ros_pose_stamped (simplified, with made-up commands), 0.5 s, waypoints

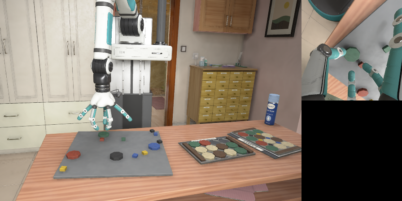R 433 -131 60, -1 0 -100, 99 -10 -1, 54, tips 0 -35 147, 112 -36 130, 21 29 146, -21 28 147, -112 -36 129. Base. Camera 1347 -52 412, -96 13 -26, 13 99 4
pose: {position: {x: 0.4330, y: -0.1306, z: 0.0600}, orientation: {x: -0.742, y: -0.670, z: 0.001, w: 0.003}}
gripper: {position: 0.0543}
thumb: {thumb_x: 0.0000, thumb_y: -0.0348, thumb_z: 0.1465}
index: {index_x: 0.1120, index_y: -0.0362, index_z: 0.1296}
middle: {middle_x: 0.0206, middle_y: 0.0286, middle_z: 0.1464}
ring: {ring_x: -0.0212, ring_y: 0.0284, ring_z: 0.1467}
little: {little_x: -0.1124, little_y: -0.0365, little_z: 0.1294}
base: {forward: 0.0000, left: 0.0000, turn_left: 0.000}

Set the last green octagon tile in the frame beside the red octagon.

pose: {position: {x: 0.4330, y: -0.1310, z: 0.0240}, orientation: {x: -0.742, y: -0.670, z: 0.001, w: 0.003}}
index: {index_x: 0.1116, index_y: -0.0360, index_z: 0.1299}
middle: {middle_x: 0.0206, middle_y: 0.0288, middle_z: 0.1464}
ring: {ring_x: -0.0212, ring_y: 0.0282, ring_z: 0.1468}
little: {little_x: -0.1128, little_y: -0.0365, little_z: 0.1290}
base: {forward: 0.0000, left: -0.0001, turn_left: 0.000}
